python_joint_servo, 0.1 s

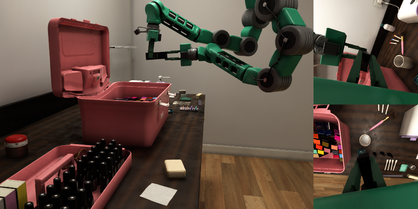R joints -23 20 69 28 121 146 -52, 544 -2 1023, 9 3 -100, 30 -95 0, 24. L joints -48 -36 49 97 98 59 -44, 472 -29 1037, 100 -5 -8, -8 -3 -100, 21. Torso joints 341. Base. Camera 248 1418 1086, 17 -96 -21, -98 -18 1
right.servo_j([-0.409, 0.343, 1.212, 0.489, 2.115, 2.545, -0.915])
right.gripper.move(0.024)
left.servo_j([-0.831, -0.634, 0.855, 1.696, 1.713, 1.027, -0.769])
left.gripper.move(0.021)
torso.move(0.341)
base.move(0.000, 0.000, 0.000)

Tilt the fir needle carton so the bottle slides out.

right.servo_j([-0.416, 0.233, 1.232, 0.643, 2.164, 2.460, -0.849])
right.gripper.move(0.022)
left.servo_j([-0.824, -0.610, 0.788, 1.686, 1.574, 0.946, -0.640])
